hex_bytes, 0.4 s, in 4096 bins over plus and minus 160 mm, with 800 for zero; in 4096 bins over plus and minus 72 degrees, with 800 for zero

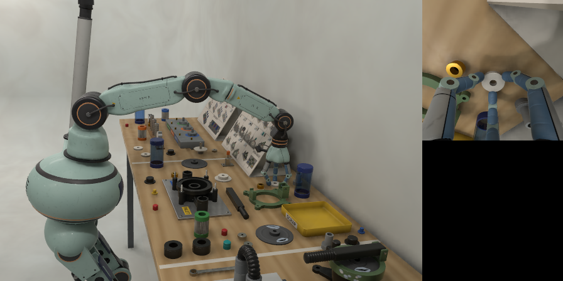R 283 626 1490, -1 100 0, 92 1 38, 38, tips 0 -26 146, 24 14 146, -24 14 146. Base. Camera 641, 2 30 95, 100 -5 0

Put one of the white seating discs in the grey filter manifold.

80C7E8665800800800D62800800800800800800800800800800800800
